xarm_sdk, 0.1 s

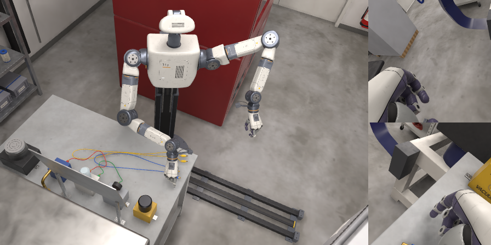R 589 9 23, 4 17 -99, 97 -23 0, 47, tips 15 4 124, 15 90 125, 7 43 74, -10 40 66, -22 39 60. L 417 435 232, 2 -9 -100, -96 -27 0, 14, tips 18 -27 107, 17 -68 108, 7 -44 75, -10 -40 66, -22 -39 60. Base. Camera 1475 -183 1681, -61 13 -78, 9 99 9
right.set_servo_cartesian([588.9, 9.5, 23.0, -180.0, -9.8, 76.6])
right.set_gripper_position(418)
right.move_thumb(14.9, 4.1, 124.0)
right.move_index(14.9, 89.6, 124.6)
right.move_middle(6.5, 43.1, 73.7)
right.move_ring(-9.8, 39.9, 66.0)
right.move_little(-21.7, 38.5, 59.5)
left.set_servo_cartesian([417.3, 434.6, 231.5, -180.0, -5.2, -74.6])
left.set_gripper_position(124)
left.move_thumb(17.6, -26.7, 106.7)
left.move_index(17.1, -67.6, 108.1)
left.move_middle(6.6, -43.9, 74.5)
left.move_ring(-10.1, -40.0, 65.8)
left.move_little(-21.6, -38.8, 59.7)
base.move(0.0, 0.0, 0.0)

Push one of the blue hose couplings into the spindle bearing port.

right.set_servo_cartesian([588.5, 8.6, 16.8, -180.2, -9.9, 76.5])
right.set_gripper_position(419)
right.move_thumb(14.9, 4.0, 124.0)
right.move_middle(6.5, 43.2, 73.2)
right.move_ring(-9.9, 40.0, 65.5)
right.move_little(-21.3, 38.4, 59.5)
left.set_servo_cartesian([416.9, 434.5, 231.7, -179.9, -5.2, -74.6])
left.set_gripper_position(120)
left.move_thumb(17.7, -26.8, 106.7)
left.move_index(17.1, -68.3, 108.0)
left.move_middle(6.6, -44.0, 74.6)
left.move_ring(-10.1, -40.1, 65.1)
left.move_little(-21.1, -39.3, 59.3)
